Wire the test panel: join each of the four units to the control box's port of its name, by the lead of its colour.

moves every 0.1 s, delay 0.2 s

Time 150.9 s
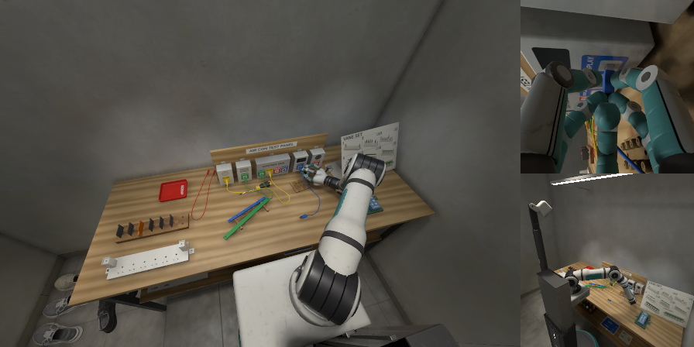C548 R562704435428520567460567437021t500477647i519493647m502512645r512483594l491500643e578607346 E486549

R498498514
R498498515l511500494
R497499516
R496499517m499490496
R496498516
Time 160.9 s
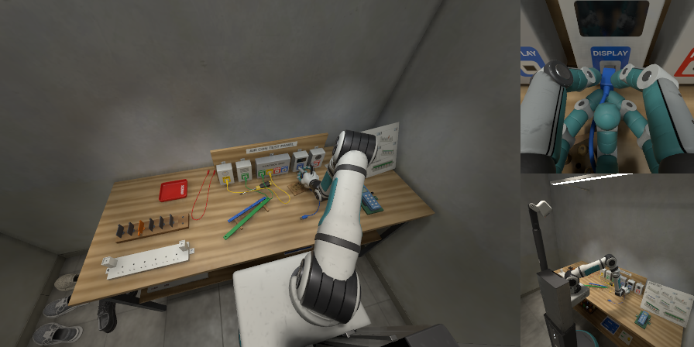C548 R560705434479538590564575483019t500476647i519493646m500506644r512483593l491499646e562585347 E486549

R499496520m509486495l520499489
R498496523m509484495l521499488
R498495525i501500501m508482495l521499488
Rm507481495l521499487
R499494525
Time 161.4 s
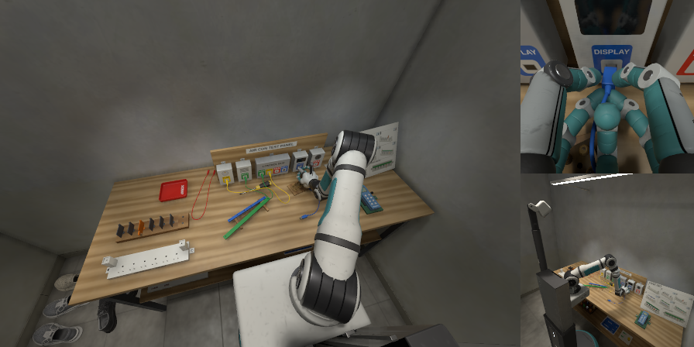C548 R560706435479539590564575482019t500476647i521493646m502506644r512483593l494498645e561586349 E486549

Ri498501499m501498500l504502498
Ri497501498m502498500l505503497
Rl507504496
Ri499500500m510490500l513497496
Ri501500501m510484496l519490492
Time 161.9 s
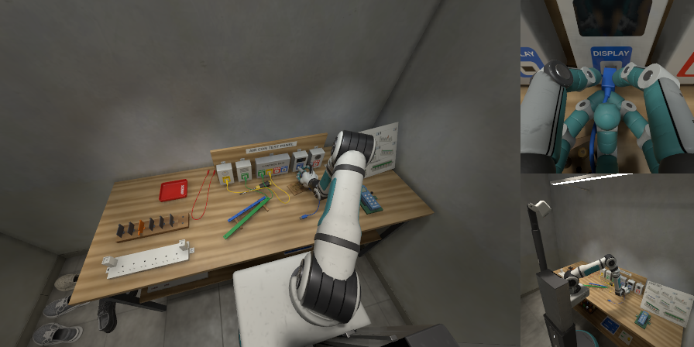C548 R560706436479539590564575482020t500476647i521493647m498508644r512483593l491503645e561586349 E486549

Rt500497501m507480493l522489490
R500492506i501500500m501491496l506494497
R499491509m500487493l508491495
R499491510m500483490l508488495
Rt500497501i501499500m502479488l512486493
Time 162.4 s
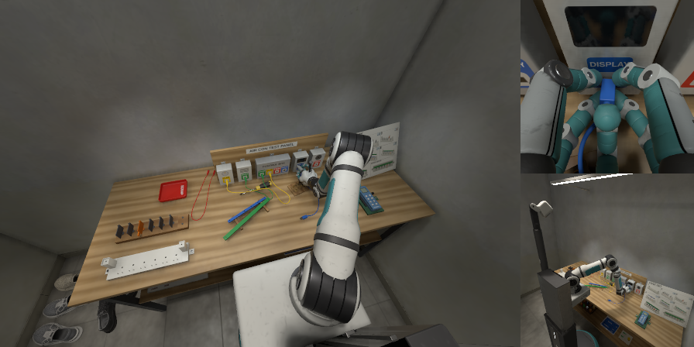C549 R559707438479538590564575483020t500477646i521493647m503509647r513482592l493502646e560587348 E486549

Rt500496502i502499501m503476486l515487491
Rm501475485l519489490
hold
hold
hold
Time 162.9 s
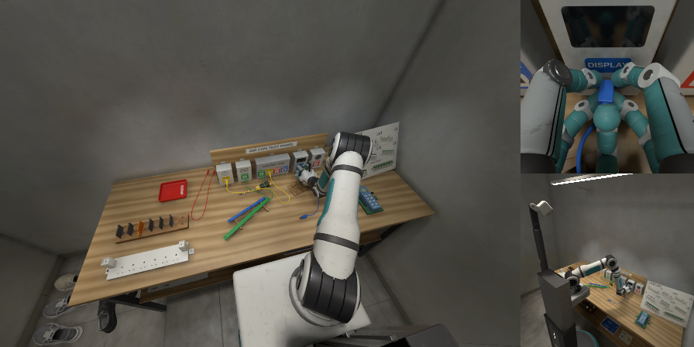C549 R559707439479538590564575483018t500478645i521493646m501507644r513482592l492500644e560588348 E486549

hold
R500490502
R501490496
R502490492t500498501i500501500m501496499l505499499
R502490490t500500501i499502500m501494499l508499498
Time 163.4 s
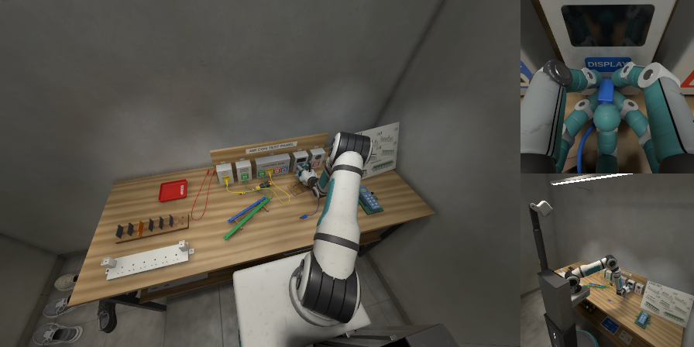C549 R559707438479538590564575483018t500477646i521492646m502506644r513482592l492499645e560588348 E486549

R502490490t500501500i498502500m501491497l511498497
Ri499500500m502484493l518495493
Rt500499500m501477488l522492488
Rt500499500m501473485l522490487
Rt500502500i498500500m503480489l512489493
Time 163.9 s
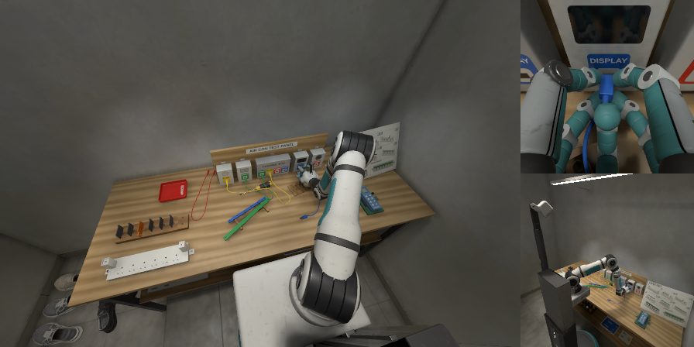C549 R560706435480537590564575483022t500476647i521494647m503511648r513483593l490502648e561586346 E486549

Rt500502500i497501500m503484491l505489496
Rt500502500i495502499m503489493l499491498
R500492497t500504499m502493495l496492499
Rt500503499i499501499m496504499l499492499
Rt500501500m492514504l503492500
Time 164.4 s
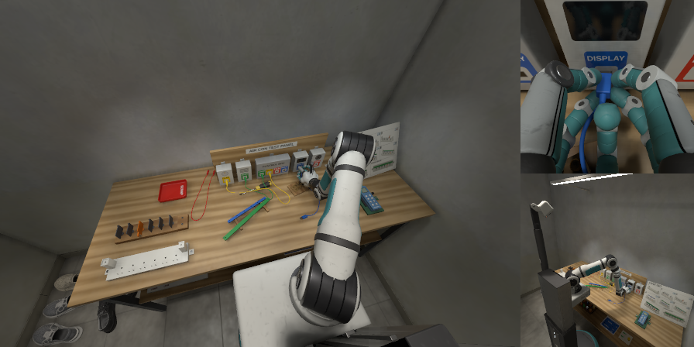C549 R561706435480537591564575483020t500477647i519493647m509502645r512483593l487500648e561586346 E486549

hold
Rt500498500i501500500m498507504l507500500
Rm500502503l510507498
Rt500499500m501498502l508513498
Rm499493499l509515496
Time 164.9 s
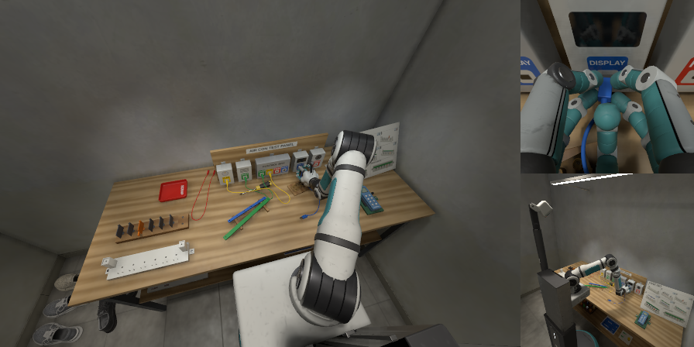C549 R560705436480537591564575484023t500479646i518494646m504515648r512483593l484494649e561586347 E486549

Rm497487495l509515493
Rm495485492l510514491
Rm508499499l503511495
Rm513505500l493505499
Rm513505500l488500501
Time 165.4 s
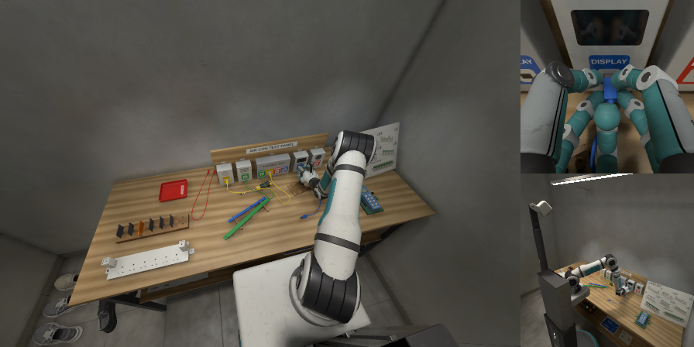C549 R560705436480537591564575484025t500478646i519494646m509516652r512483593l487502650e561586347 E486549

Rm508509499l491492501
Rm496501497l495488501
Rm491497496l501491499
Rm491495497l503495498
hold
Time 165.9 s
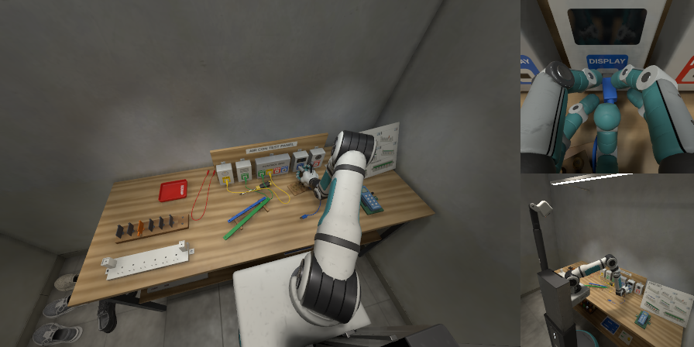C549 R560705436480537591564575484033t500478646i519494646m521521650r512483593l478499650e561586347 E486549

hold
Rl500499499
hold
hold
R501498496492500498500
R501497494484500496500
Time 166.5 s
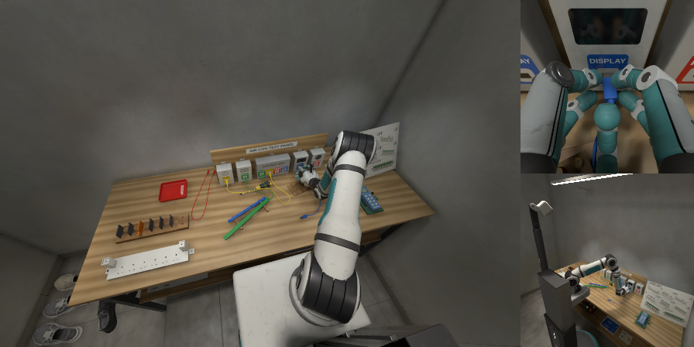C549 R560705436480537591564575484027t500478646i519494646m512516647r512483593l481494647e561586347 E486549

R500495495482500496500
R499496496483500496500
R500497498489500497500
hold
hold
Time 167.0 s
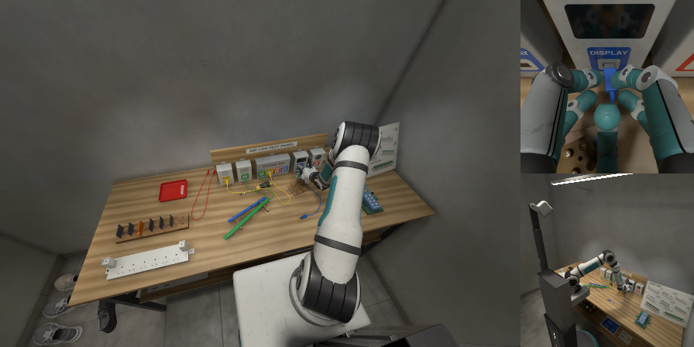C549 R561705434482560578568565465027t500478646i519494646m512516647r512483593l481494647e558576343 E486549

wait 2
Rm496494500l507502500
Rm491488493l514505493
Rm491488492l514505492
Rm491488491l514505491
Rm491489491l513504491
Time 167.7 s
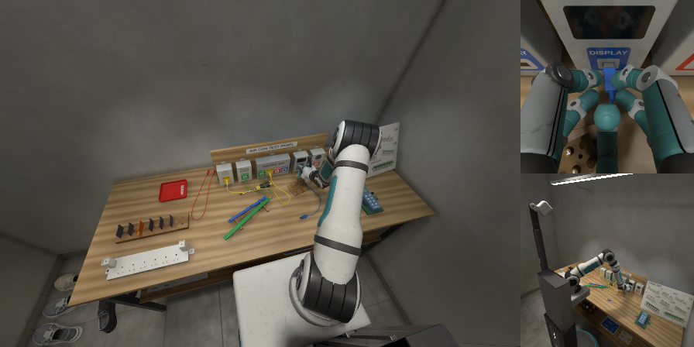C549 R561705434483561577568564464023t500478646i519494646m509512646r512483593l486495646e557575343 E486549

Rm491489490l513505490
Rm491490491
hold
Rm492491492l511507491
hold
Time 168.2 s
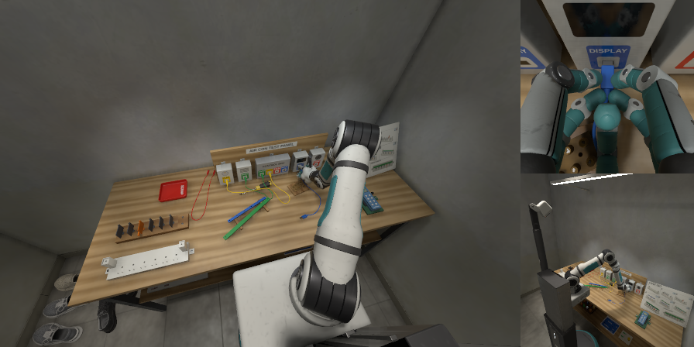C549 R561705433483562577568564464019t500478646i519494646m506507642r512483593l492496642e557575343 E486549

hold
R499498504
R498498506
R498497508
R498497510
R498496512
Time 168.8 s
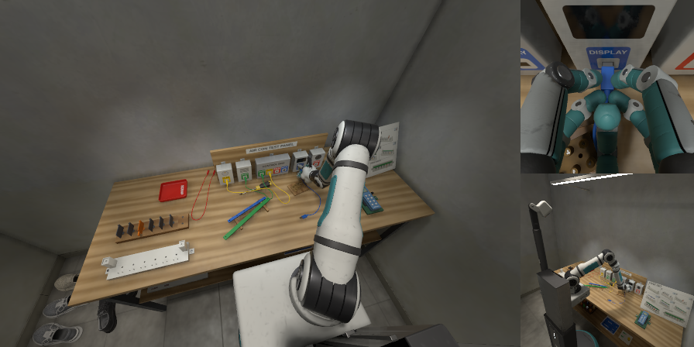C548 R561705434483562577568564464020t500478646i519494646m505508642r512483593l491497642e557575343 E486549

R497497512
R497497513
R497496514
R497497513
Rm496491495
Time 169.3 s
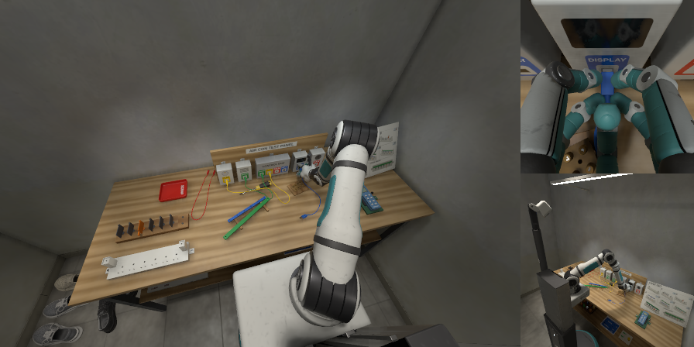C548 R560704437483562576568563463022t500478646i519494646m505512643r512483593l488500643e556575344 E486549

Rl511502494
hold
R498499508
R499500504
R500501498
R501501494
R502501492
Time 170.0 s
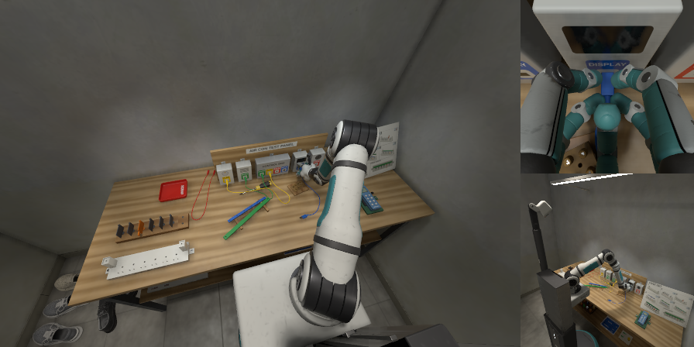C548 R560704437483562576568563464022t500478646i519494646m505512643r512483593l488500643e556575344 E486549

R501500493m494494495l507504495
Rm494496496
Rm496497497l505504496
hold
Rm504506500l493498500
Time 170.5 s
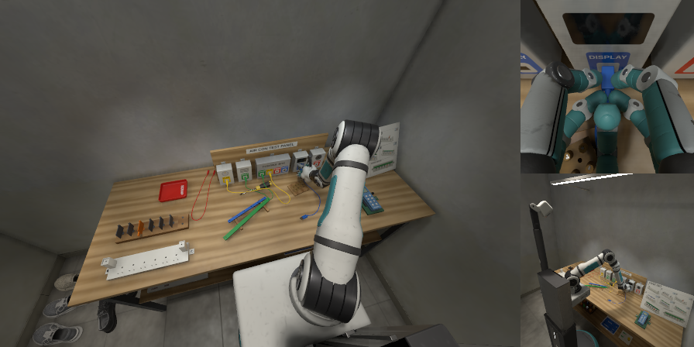C549 R561704434483561577568564464019t500478646i519494646m505508642r512483593l492498642e557575343 E486549

hold
Rl493498500
Rm503504503l495498503
R500499500m500499502l501500502
Rm498497501l504501501
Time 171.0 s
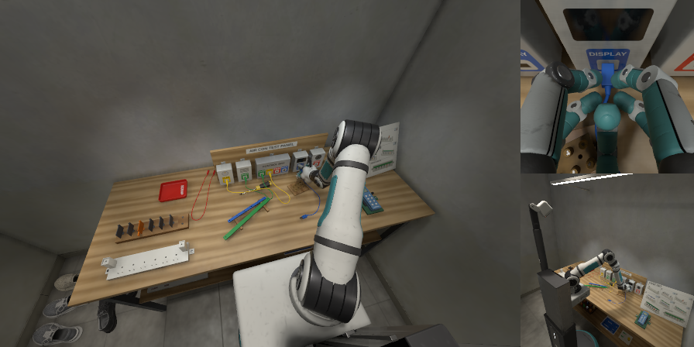C549 R561704434483561577568564464024t500478646i519494646m509513642r512483593l486496641e557575343 E486549

Rm497496501l504501501
Rm499498501l502500501
Rm500500502l500500502
Rl499499502
hold
Rl499500501
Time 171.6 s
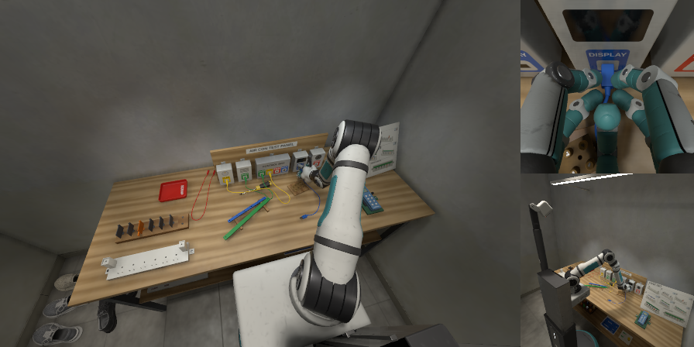C549 R561704434483561577568564464023t500478646i519494646m508511646r512483593l487495646e557575343 E486549

hold
R500497498
R501488494
R503478490
R504472484500497500500
R505471480500493499500
R506473480499489499500
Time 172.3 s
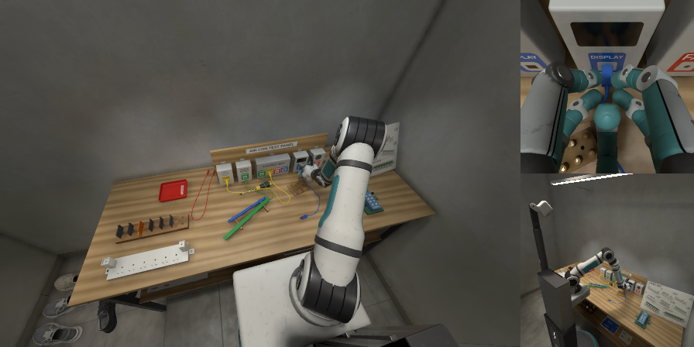C549 R562698431482561577568564465023t500478646i519494646m508511646r512483593l486496646e557570340 E486549

R505477482499486499500
R506481482499484498500
R507483482499483498500
R508484482499482498500
R508485482499480498500
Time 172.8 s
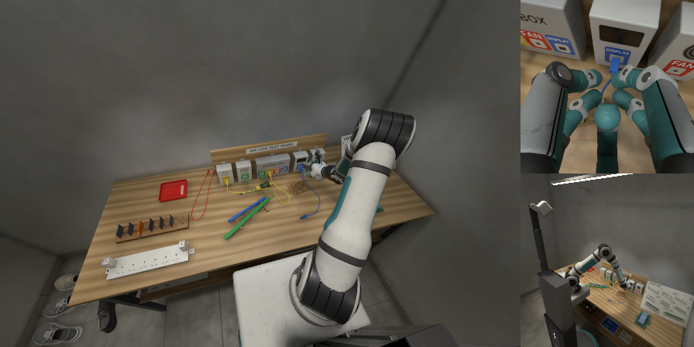C549 R564686421467563570577561481023t500478646i519494646m508511646r512483593l486496646e561560330 E486549

R509486480499478498500
R511487479498477497500
R513488478498475497500
R513490477498474497500
R514493475498473497500
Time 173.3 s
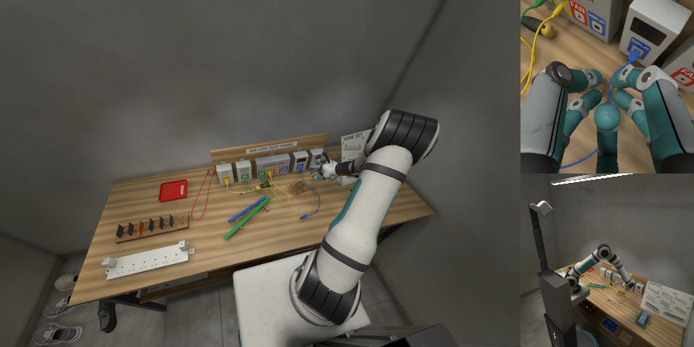C549 R568679410446567551581557511023t500478646i519494646m508511646r512483593l486496646e566558324 E486549

R514494475498473497500
R514497475498473497500
R513501475499473497500
R513505474499473497500
R513509473498473496500
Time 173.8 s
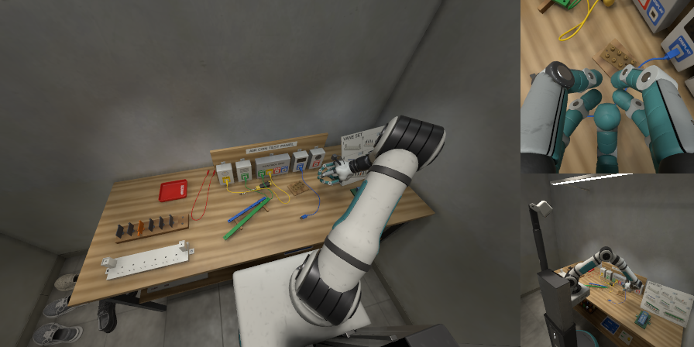C549 R576676396433572518570554547023t500478646i519494646m508511646r512483593l486496646e572562324 E486549

R512514472498473496500
R508518472499474497500
R500522475499477497500
R493524479499482497500
R488522485499490498500
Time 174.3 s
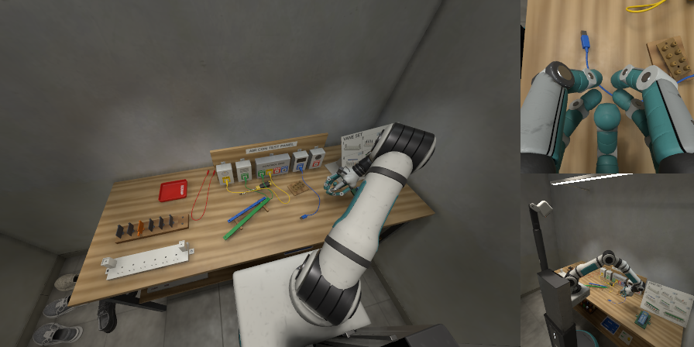C549 R582684381436576484543552574023t500478646i519494646m508511646r512483593l486496646e576569329 E486549

R487517490
R492510495500499500500
R497503498
hold
hold
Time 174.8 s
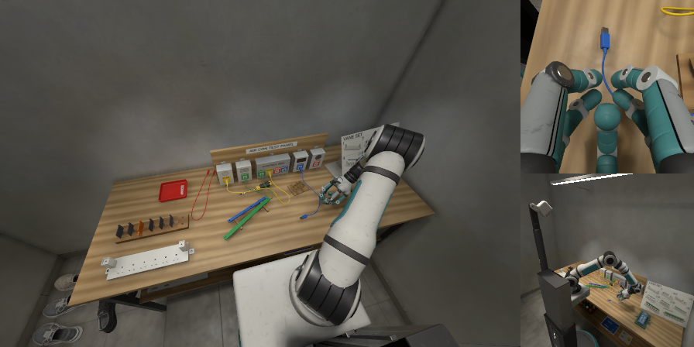C549 R577693375441576475534552579023t500478646i519494646m508511646r512483593l486496646e575572332 E486549

hold
R491506495499500501500
R483515491498500503500
R477522488498500505500
R475525487497500507500
R475526486497499507500
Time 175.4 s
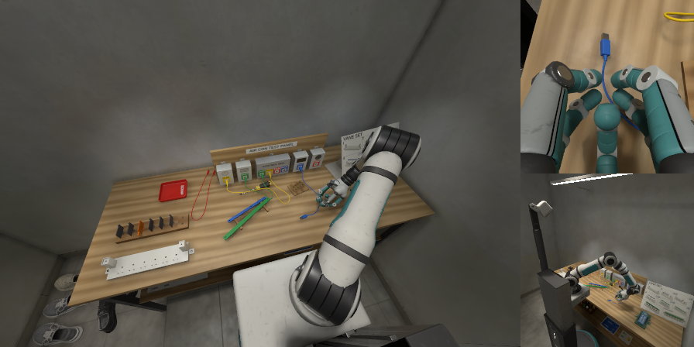C549 R573698373438574474532554578023t500478646i519494646m508511646r512483593l486496646e574573333 E486549

R477525487497499506500
R480523489498500504500
R484520492499500502500
R488516494500500501500
R492511495
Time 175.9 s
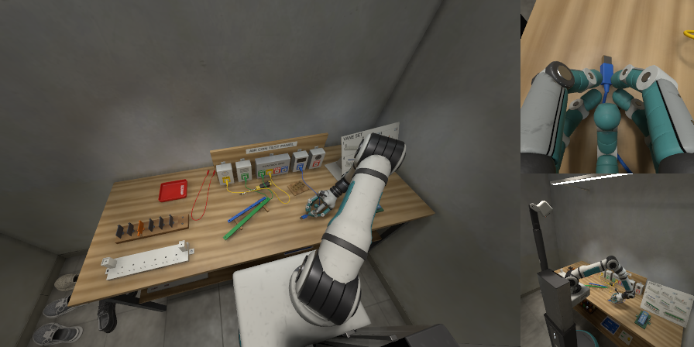C549 R560711367431566470525561575023t500478646i519494646m508511646r512483593l486496646e575583339 E486549

R496506497
hold
Rm500502501l499501501
Rm499503502l498502502
Rm494495499l507505499
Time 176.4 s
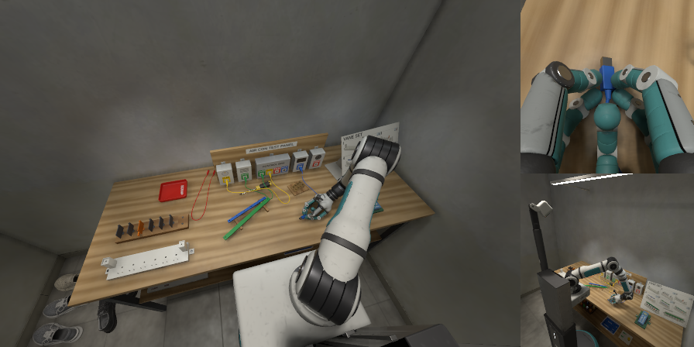C549 R558715366431565469525561575022t500478646i519494646m509510646r512483593l488495646e574586341 E486549

Rm490489491l513507491
Rm491490491l512506491
Rm492493492l508506493
Rm492495494
hold
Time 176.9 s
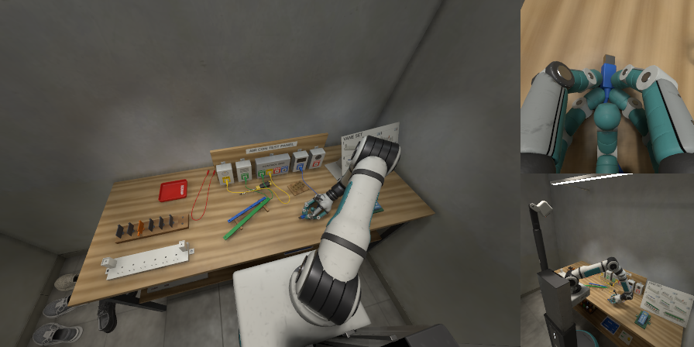C549 R558716366431565469525561575019t500478646i519494646m506506644r512483593l492496645e575586341 E486549

hold
hold
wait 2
R499488499500499498500
R498478500501499494500
R494475503503499486500
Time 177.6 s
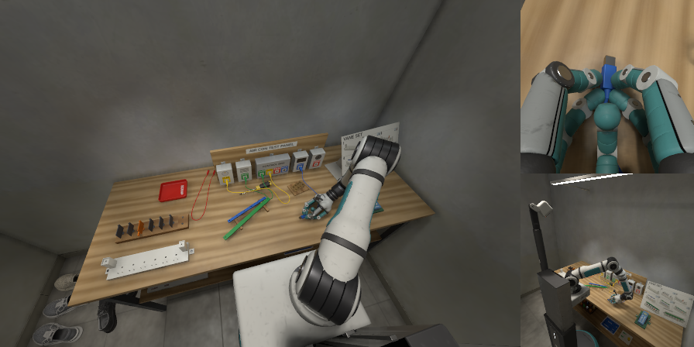C549 R558715366431566469525561575019t500478646i519494646m506507644r512483593l491497645e574586341 E486549

R491476505504499479500
R488477507505503476500
R486479508506508476500
R485481510506512479500
R485483511507516482500
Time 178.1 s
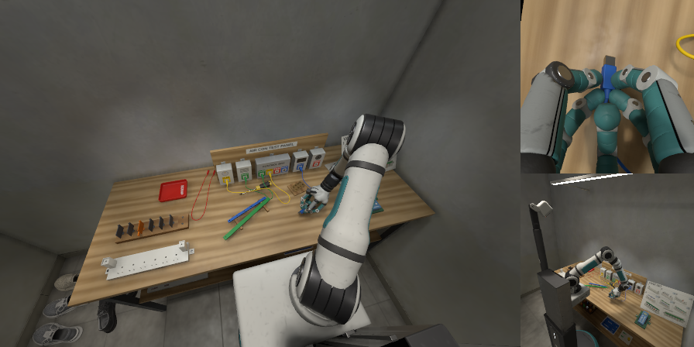C549 R555703369456586475545545577019t500478646i519494646m506507644r512483593l491497645e562566335 E486549

R486485512507520485500
R486487512507522488500
R487489514507523490500
R488490515508524492500
R489492516508524494500
